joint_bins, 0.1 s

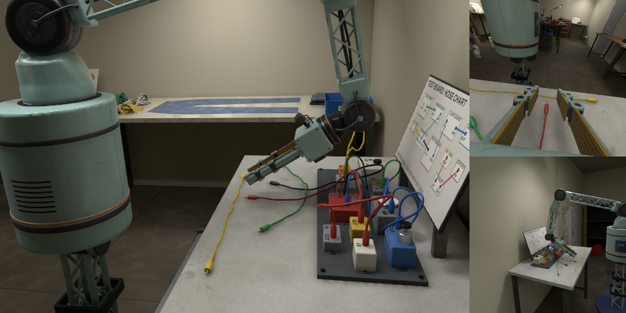R joints 75 70 98 15 70 4, 236 -455 76, 2 85 -53, 100 -2 -1, 52. Torso joints 348. Base. Camera -886 -612 501, 93 18 -31, 17 -98 -5

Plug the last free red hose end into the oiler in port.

128 129 127 128 127 128 75 128 128 128 128
